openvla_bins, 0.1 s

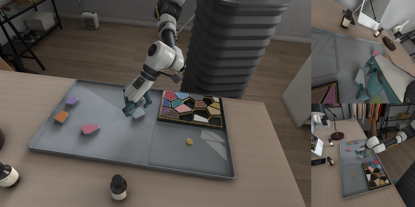R -65 30 702, -5 72 70, -77 42 -48, 33, tips 15 13 109, 16 80 110, 6 43 75, -10 40 66, -22 39 60. Base. Camera 544, 5 -71 -70

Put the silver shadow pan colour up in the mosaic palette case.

128 128 128 128 128 128 90 128 128 128 128 128 128 128 128 128 128 128 128 128 128 128 128 128 128
